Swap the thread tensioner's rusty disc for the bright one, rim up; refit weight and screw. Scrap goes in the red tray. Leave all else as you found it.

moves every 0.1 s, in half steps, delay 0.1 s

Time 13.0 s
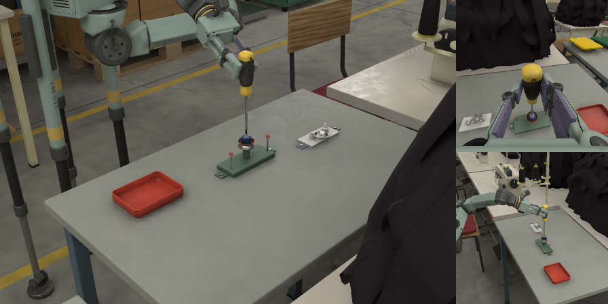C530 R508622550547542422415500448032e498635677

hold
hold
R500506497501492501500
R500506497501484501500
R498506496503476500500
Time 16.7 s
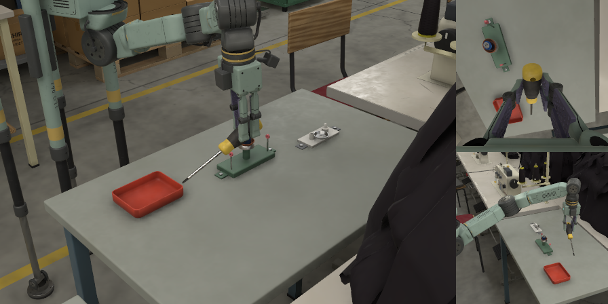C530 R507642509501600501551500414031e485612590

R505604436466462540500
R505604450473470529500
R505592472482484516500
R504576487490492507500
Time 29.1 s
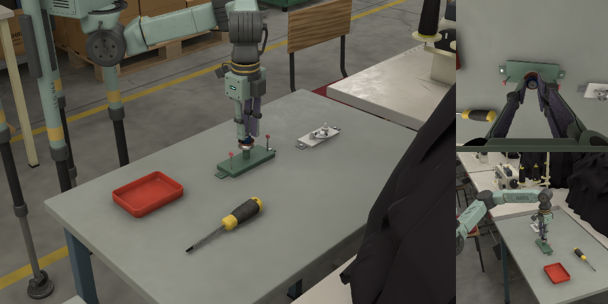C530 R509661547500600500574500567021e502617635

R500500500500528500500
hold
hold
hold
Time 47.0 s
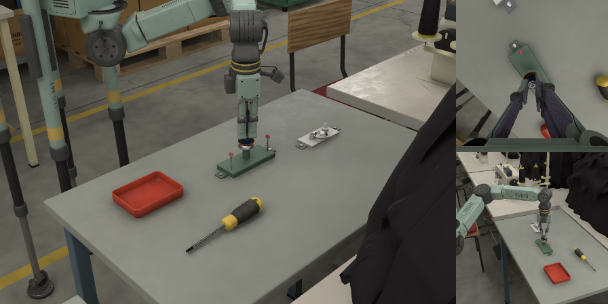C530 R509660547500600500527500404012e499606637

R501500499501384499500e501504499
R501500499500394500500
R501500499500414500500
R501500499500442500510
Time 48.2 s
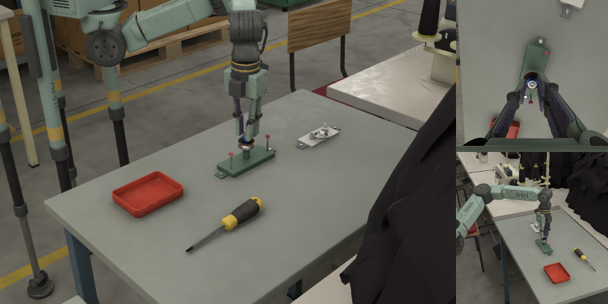C530 R509660547500600500579500439021e499606636

R500500500500614500500
R501500499500612500500
R501500501500614500500
R501502501500612500500
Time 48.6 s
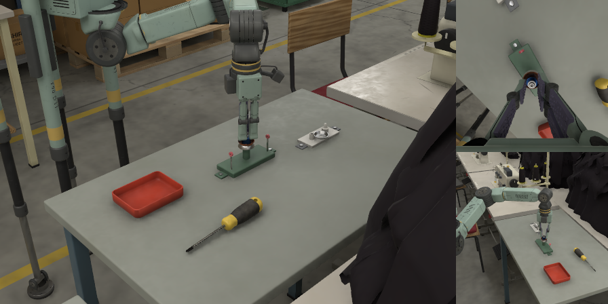C530 R509660547500600500511500401021e501611636

R500500500500612500500
R501500499500612500500
R500500500500612500500
R500500500500612500500
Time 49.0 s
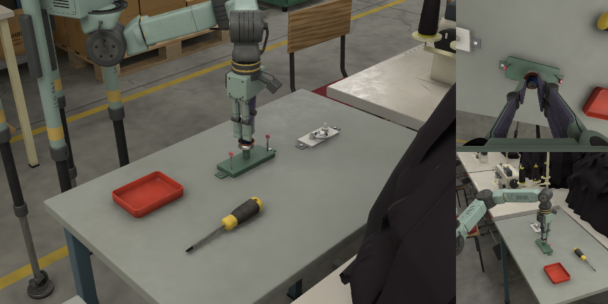C530 R510660547500600500436500423021e502615635

R500500500500612500500e500500500
R500500500500614500500
R500500500500612500500
R500500500499614501500e501504499
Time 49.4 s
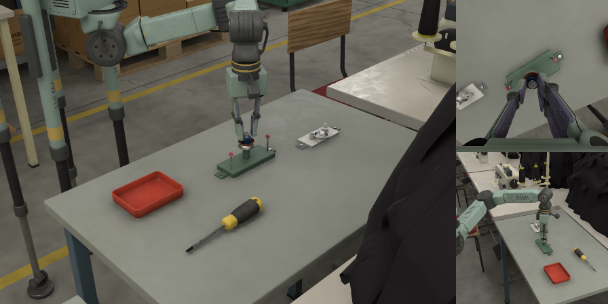C530 R510660547500600500400500493021e503617635

R501500499499612501500e497488503
R500500500500600500500
R499500499500582500500
R499500499500554500500
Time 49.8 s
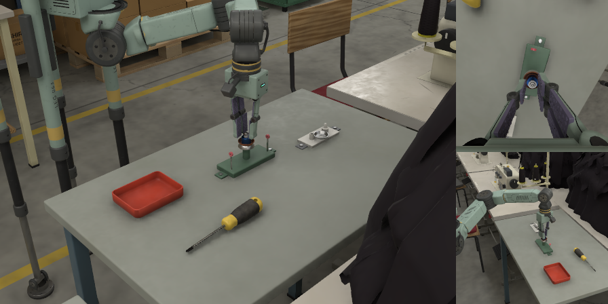C530 R510660547500600500422500562021e502617635

R500500500500526500500
hold
hold
R500500500500500500488
hold
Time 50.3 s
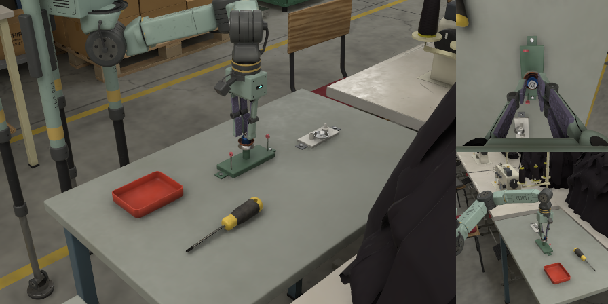C530 R509660547500600500434500575021e503618635

hold
hold
R500500500500500500494
hold
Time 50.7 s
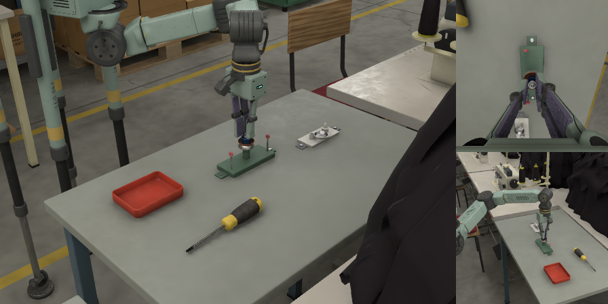C530 R509660547500600500434500575013e503618635

R500500500500496500500
R500500500500476500504
R501500501500452500500
R501500501500426500500
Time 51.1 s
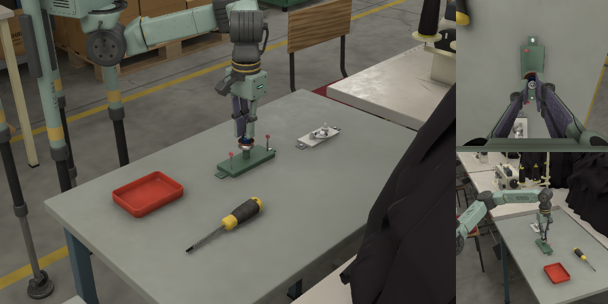C530 R509660547500600500429500571013e503617635

R501500501500408500500
R500500500500396500500
R500500500501394499500
R500500500501394499500
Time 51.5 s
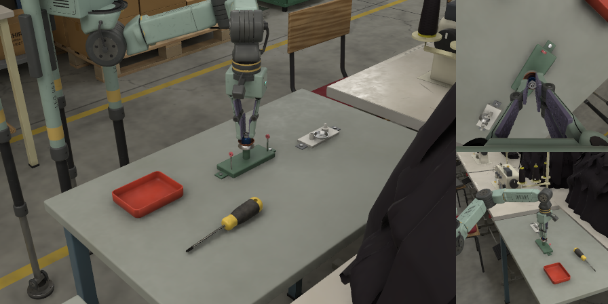C530 R510660547500600500402500517013e502614636

R500500500500396500500
R500500500500396500500
R500500500500394500500
R500500500500396500500
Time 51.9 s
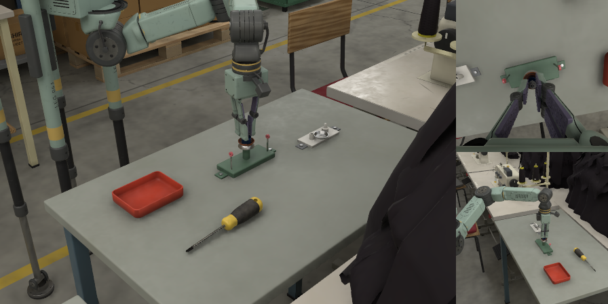C530 R510660547500600500416500445013e500609636

R500500500500394500500e496490502
R500500500500394500500e501504501
R500500500500392500500
R500500500500396500500e500500500
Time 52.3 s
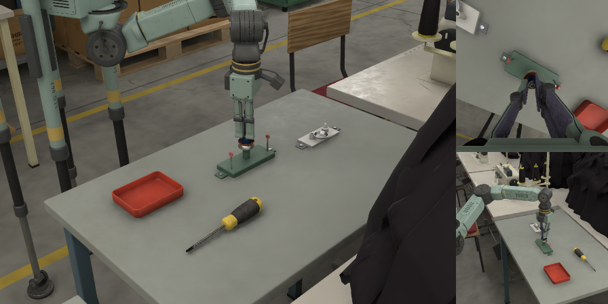C530 R509660547500600500477500403013e500607637

R500500500501396499500e501506499
R500500500500394500500
R501500499500398500500
R501500499500412500500e501500499
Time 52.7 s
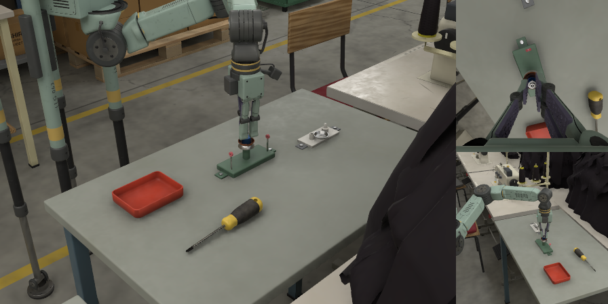C530 R509660547500600500549500413013e499607637

R501500499500432500500e506514497
R500498500500462500500
R500494500
R500494500500498500500
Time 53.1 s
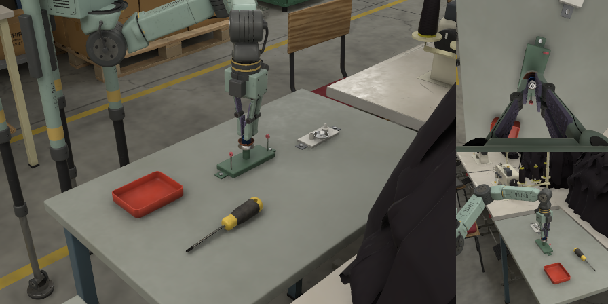C530 R509660547500600500584500446013e499607637

hold
hold
R500492500
R503482500
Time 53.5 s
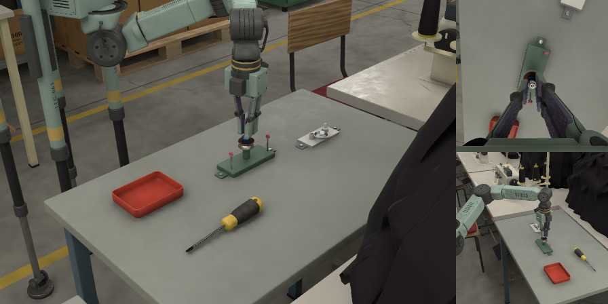C530 R509660547500600500584500446013e499607637

R513472507500502500500
R528472517500504500500
R551484531500510500500
R572498542500514500500
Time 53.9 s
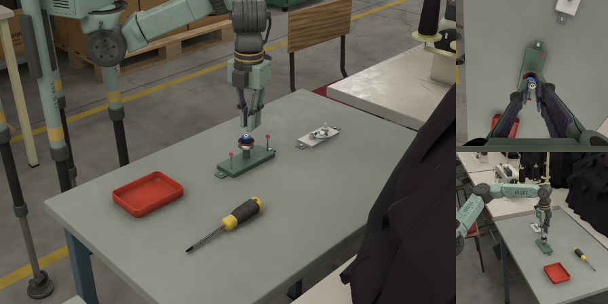C530 R512655548500600500584500445013e499605637

R585508549500516500500
R587510550501516499500
R588510552501518499500
R587512550501518499500
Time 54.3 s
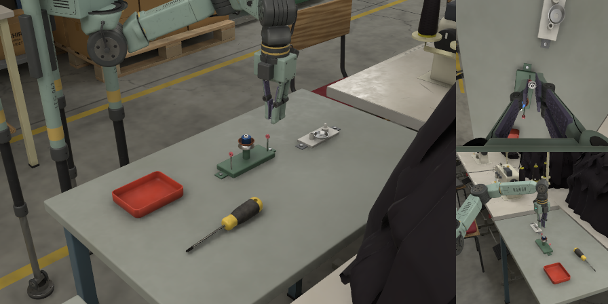C530 R528655558499600500577500436013e500608643

R584520550499518499500
R577530544499516499500
R558542534501512499500
R536548520
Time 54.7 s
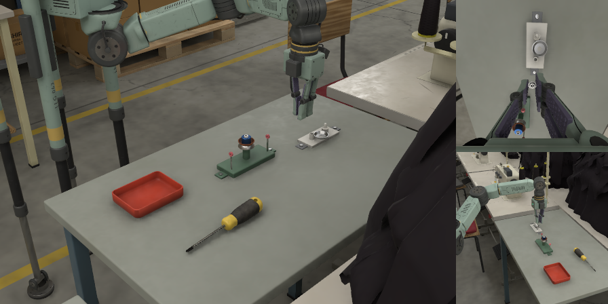C530 R545659568499600499569500427013e501612646

R516540509
R507528504
R501512501499500499500
hold
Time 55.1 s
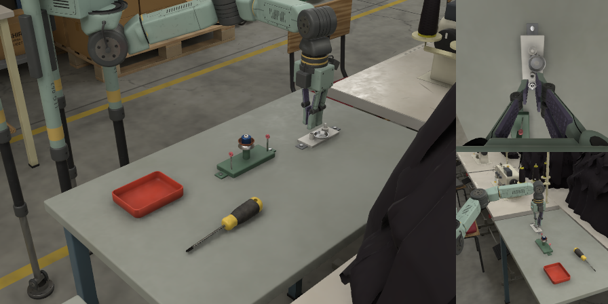C530 R551667571500600501567500426013e502616646

R499500499
hold
hold
hold
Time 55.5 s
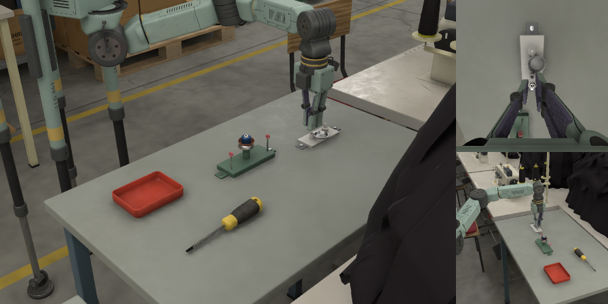C530 R550668571500600500567500426013e502616647

hold
R501504501
R503506503
R503510506
R504510504
R504510504
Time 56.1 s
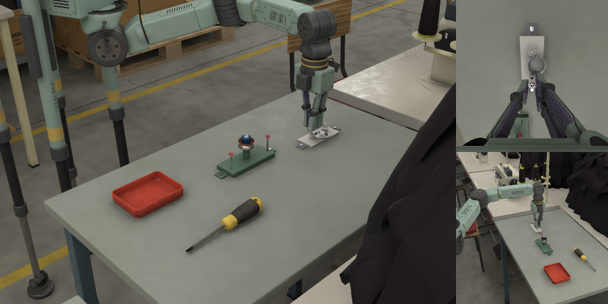C530 R551669571500600500567500426013e502617647

R503510503
R501512501
R500512500
R500510500
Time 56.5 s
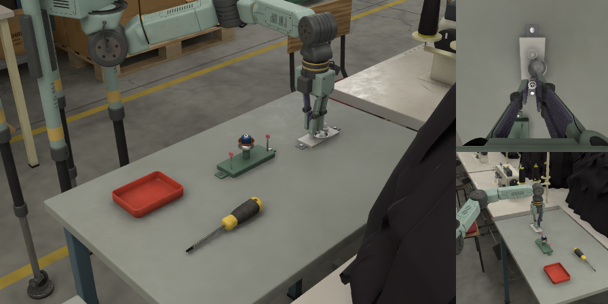C530 R551671572500600500567500426013e503618648

R500510500
R500510500
R500510500
R500506500
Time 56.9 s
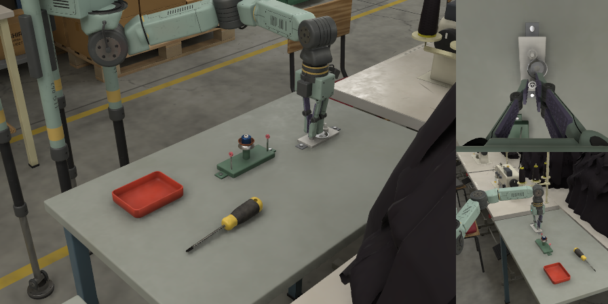C530 R551673572500600500567500426013e503619648

hold
hold
R500500500500500500510
R500500500500500500509
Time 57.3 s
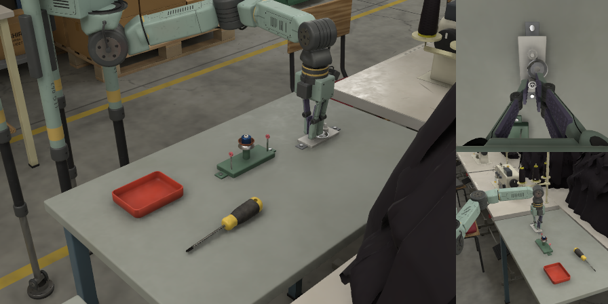C530 R551674572500600500567500426013e503619648

hold
hold
hold
R500492500
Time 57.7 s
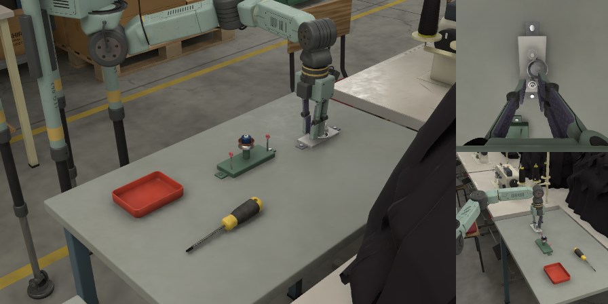C530 R551674572500600500567500426022e503619648

R500482500
R499460499
R493442496500500500503
R470428483
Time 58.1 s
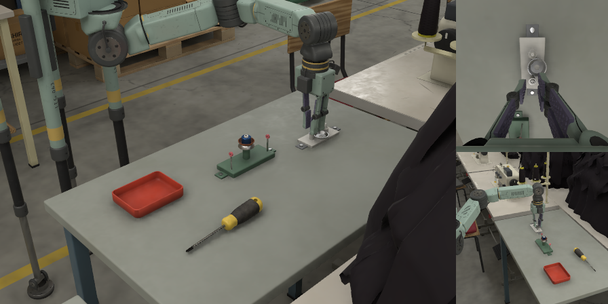C530 R551669572500600500567500426022e503618648

R445432468500500500505e494470486
R422448452
R407470444501500501503
R403486443
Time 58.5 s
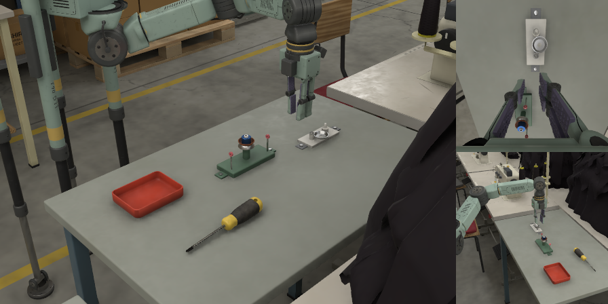C530 R539656564501600500567499426028e501611646

R401492442499500501503
R403492440499500501500
R406498443
R423520454
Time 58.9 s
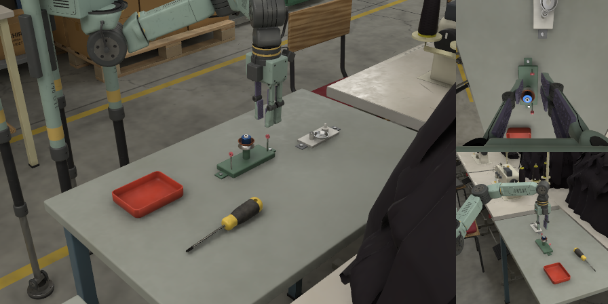C530 R519655552500600500567500426033e500607641

R451540471
R477544487
R493534496
R500518500
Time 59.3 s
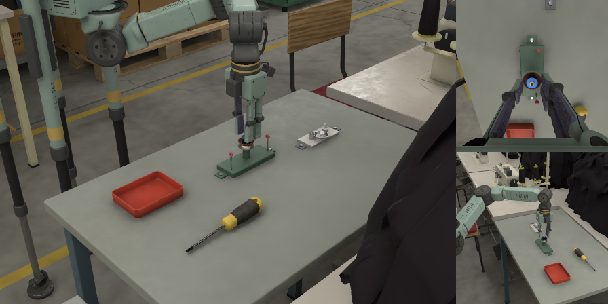C530 R509662547500600500567500426033e500609636

hold
hold
R500500500500500500482
hold
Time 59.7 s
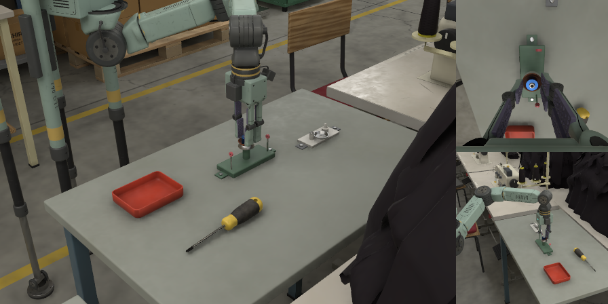C530 R509663547500600500567500426033e500610637

hold
hold
hold
hold
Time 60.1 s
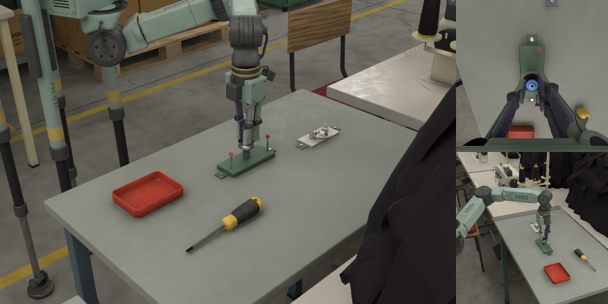C530 R509663547500600500567500426021e500610637

R501498501500500500491
hold
R500500500
hold
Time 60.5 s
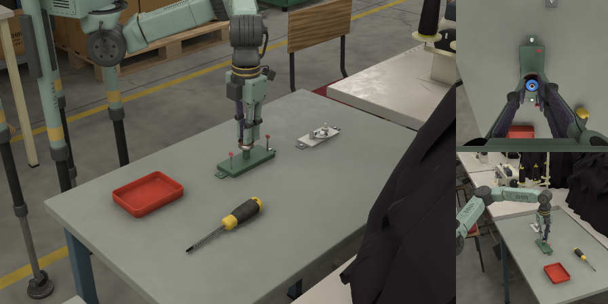C530 R509663547500600500567500426020e500610637

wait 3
R500492500
R500482500
R500472500
R499466501
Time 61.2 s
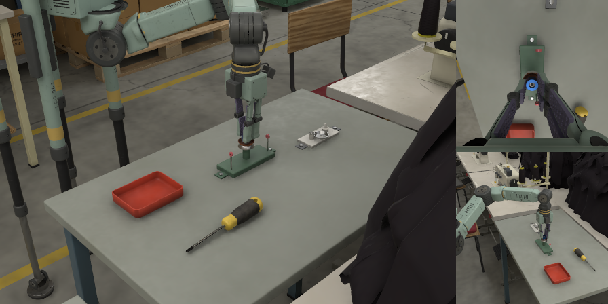C530 R509661547500600500567500426020e500609637

R489466512
R477470525
R459482547e496490548
R449502561e498498564
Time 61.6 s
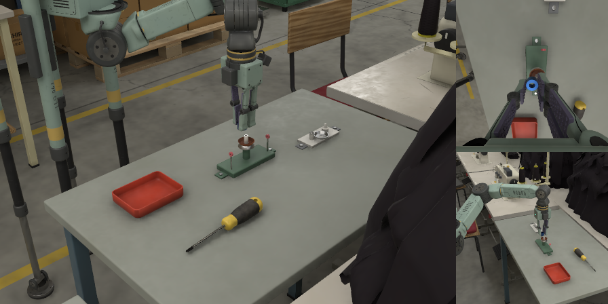C530 R506654550500600500567500426020e499605639

R453538554
R467566535
R484584518
R495578506
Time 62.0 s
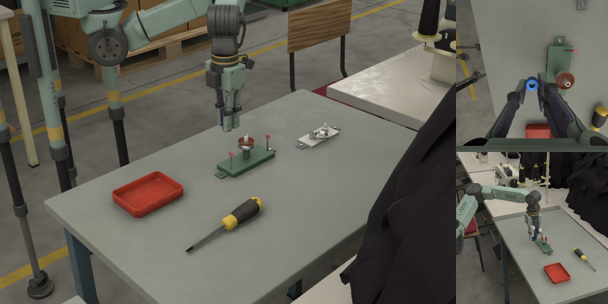C530 R498663560500600500567500426020e499607650

R499564501
R500546500
R501528499
R500516500
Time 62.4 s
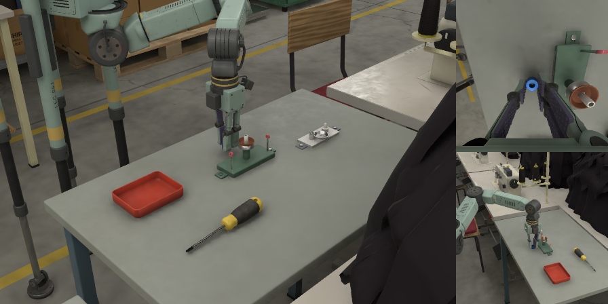C530 R497675560500600500567500426020e501612651

R500510500
R500506500
hold
hold
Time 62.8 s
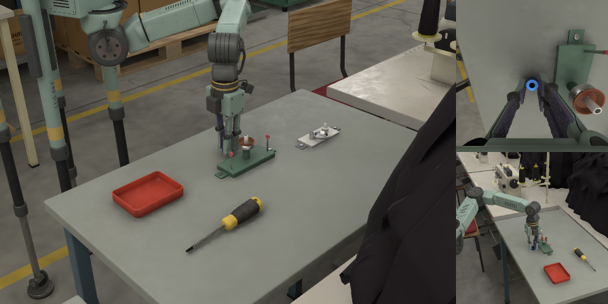C530 R497677560500600500567500426020e501614651

hold
R500500500500500500511
hold
hold
hold
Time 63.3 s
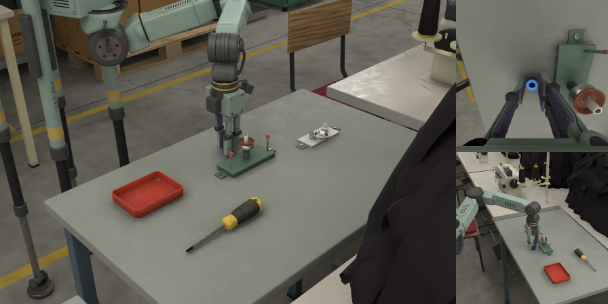C530 R497677560500600500567500426028e501614651

R500496500
R500486500
R500470500
R500454500
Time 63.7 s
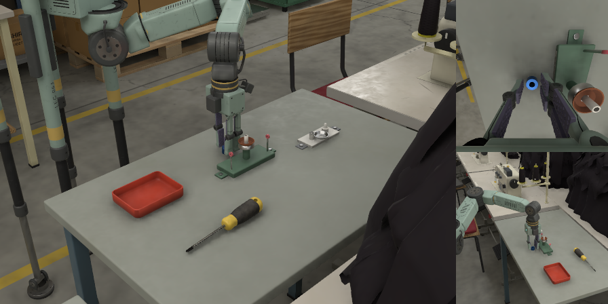C530 R497676560500600500567500426032e501613651

R500436500e493478499
R501420499
R512424487500500500510
R533442465
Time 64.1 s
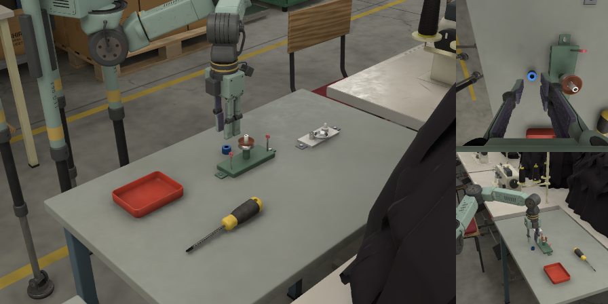C530 R498663560500600500567500426032e499608651

R547468446500500500520
R554496438
R545520449
R527544471
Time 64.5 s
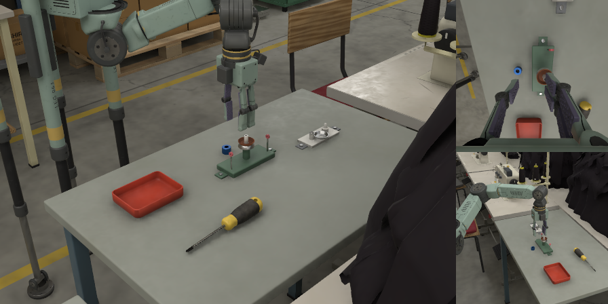C530 R506655551499600500567500426052e499606640

R511550488
R503540497
R500522500
hold
